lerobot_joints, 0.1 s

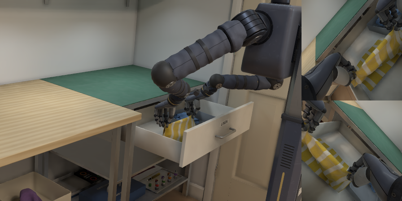R joints 13 30 -54 108 1 -64 48, 433 -90 740, 0 0 -100, 98 22 0, 0, tips 15 33 123, 21 46 124, 6 47 126, -13 47 122, -27 49 109. L joints 46 43 -94 109 8 -55 75, 437 119 741, 0 0 -100, -95 30 0, 0, tips 15 -36 123, 22 -49 125, 3 -45 124, -13 -47 121, -27 -49 109. Torso joints 732. Base. Camera -491 1508 1336, 57 -77 -28, -78 -61 9
{"right_j1.pos": 12.8, "right_j2.pos": 30.0, "right_j3.pos": -53.5, "right_j4.pos": 108.1, "right_j5.pos": 1.2, "right_j6.pos": -64.3, "right_j7.pos": 48.4, "right_grip.pos": 0, "right_thumb_x.pos": 15.1, "right_thumb_y.pos": 33.0, "right_thumb_z.pos": 123.4, "right_index_x.pos": 20.9, "right_index_y.pos": 46.3, "right_index_z.pos": 124.3, "right_middle_x.pos": 6.0, "right_middle_y.pos": 47.2, "right_middle_z.pos": 125.5, "right_ring_x.pos": -12.9, "right_ring_y.pos": 47.2, "right_ring_z.pos": 122.0, "right_little_x.pos": -27.4, "right_little_y.pos": 49.0, "right_little_z.pos": 109.1, "left_j1.pos": 45.6, "left_j2.pos": 43.3, "left_j3.pos": -93.8, "left_j4.pos": 108.6, "left_j5.pos": 8.3, "left_j6.pos": -54.8, "left_j7.pos": 75.2, "left_grip.pos": 0, "left_thumb_x.pos": 15.1, "left_thumb_y.pos": -35.5, "left_thumb_z.pos": 122.9, "left_index_x.pos": 21.7, "left_index_y.pos": -48.6, "left_index_z.pos": 125.1, "left_middle_x.pos": 2.9, "left_middle_y.pos": -44.7, "left_middle_z.pos": 124.3, "left_ring_x.pos": -12.7, "left_ring_y.pos": -46.8, "left_ring_z.pos": 121.2, "left_little_x.pos": -27.1, "left_little_y.pos": -48.9, "left_little_z.pos": 109.2, "t1.pos": 731.7, "forward.pos": 0.0, "left.pos": 0.0, "turn_left.pos": 0.0}

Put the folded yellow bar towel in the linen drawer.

{"right_j1.pos": 17.5, "right_j2.pos": 27.5, "right_j3.pos": -53.2, "right_j4.pos": 99.6, "right_j5.pos": 8.5, "right_j6.pos": -63.6, "right_j7.pos": 44.1, "right_grip.pos": 0, "right_thumb_x.pos": 19.3, "right_thumb_y.pos": 68.4, "right_thumb_z.pos": 106.3, "right_index_x.pos": 18.6, "right_index_y.pos": 27.7, "right_index_z.pos": 113.9, "right_middle_x.pos": 4.8, "right_middle_y.pos": 36.3, "right_middle_z.pos": 119.1, "right_ring_x.pos": -12.9, "right_ring_y.pos": 47.2, "right_ring_z.pos": 122.0, "right_little_x.pos": -27.4, "right_little_y.pos": 49.0, "right_little_z.pos": 109.1, "left_j1.pos": 48.6, "left_j2.pos": 38.6, "left_j3.pos": -94.1, "left_j4.pos": 99.7, "left_j5.pos": 17.9, "left_j6.pos": -52.0, "left_j7.pos": 69.7, "left_grip.pos": 0, "left_thumb_x.pos": 19.6, "left_thumb_y.pos": -68.5, "left_thumb_z.pos": 106.2, "left_index_x.pos": 17.7, "left_index_y.pos": -27.4, "left_index_z.pos": 113.9, "left_middle_x.pos": 5.1, "left_middle_y.pos": -37.3, "left_middle_z.pos": 119.5, "left_ring_x.pos": -12.6, "left_ring_y.pos": -47.6, "left_ring_z.pos": 121.1, "left_little_x.pos": -27.0, "left_little_y.pos": -48.9, "left_little_z.pos": 109.2, "t1.pos": 731.8, "forward.pos": -0.1, "left.pos": 0.0, "turn_left.pos": 0.0}
